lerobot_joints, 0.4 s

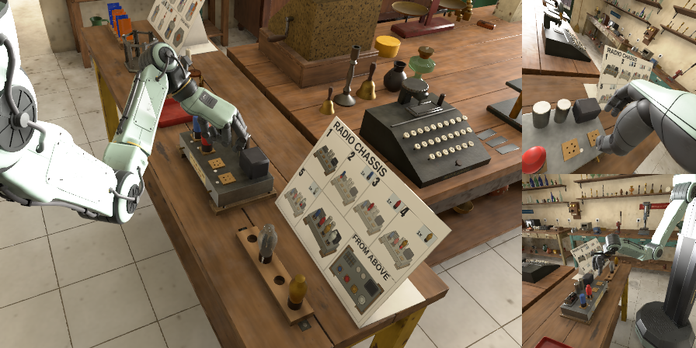R joints -19 29 87 -47 -111 83, 674 49 992, 14 -7 -99, 15 -98 9, 54, tips 20 19 148, 31 93 150, 8 93 149, -13 48 79. Torso joints 705. Base. Camera -118 -428 1683, 69 32 -65, 47 -88 7
{"j1.pos": -19.3, "j2.pos": 29.5, "j3.pos": 87.3, "j4.pos": -46.5, "j5.pos": -110.6, "j6.pos": 83.3, "grip.pos": 47, "thumb_x.pos": 19.6, "thumb_y.pos": 19.4, "thumb_z.pos": 148.1, "index_x.pos": 30.6, "index_y.pos": 93.1, "index_z.pos": 149.7, "middle_x.pos": 8.2, "middle_y.pos": 93.0, "middle_z.pos": 149.4, "ring_x.pos": -13.4, "ring_y.pos": 48.5, "ring_z.pos": 78.9, "t1.pos": 705.0, "forward.pos": 0.0, "left.pos": 0.0, "turn_left.pos": 0.0}

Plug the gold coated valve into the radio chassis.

{"j1.pos": -11.9, "j2.pos": 18.6, "j3.pos": 104.7, "j4.pos": -47.3, "j5.pos": -110.9, "j6.pos": 75.4, "grip.pos": 47, "thumb_x.pos": 19.7, "thumb_y.pos": 19.3, "thumb_z.pos": 148.1, "index_x.pos": 30.6, "index_y.pos": 93.2, "index_z.pos": 149.7, "middle_x.pos": 8.2, "middle_y.pos": 93.1, "middle_z.pos": 149.4, "ring_x.pos": -13.3, "ring_y.pos": 48.5, "ring_z.pos": 79.9, "t1.pos": 705.0, "forward.pos": 0.0, "left.pos": 0.0, "turn_left.pos": 0.0}
